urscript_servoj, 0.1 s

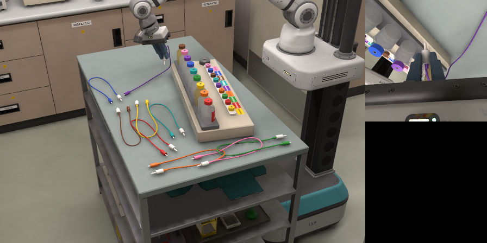R joints 5 47 72 -2 83 133, 637 -63 160, -37 0 -93, 63 -74 -25, 14. Torso joints 578. Base. Camera 1173 1487 924, -30 -78 -55, -92 38 -3
servoj([0.0956, 0.8216, 1.2508, -0.0340, 1.4437, 2.3134])
rq_move(223)
set_torso([0.578])
set_base([0.000, 0.000, 0.0000])

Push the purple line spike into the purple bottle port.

servoj([0.0273, 0.8290, 1.2267, -0.1619, 1.6797, 2.5698])
rq_move(255)
set_base([0.000, 0.000, 0.0001])
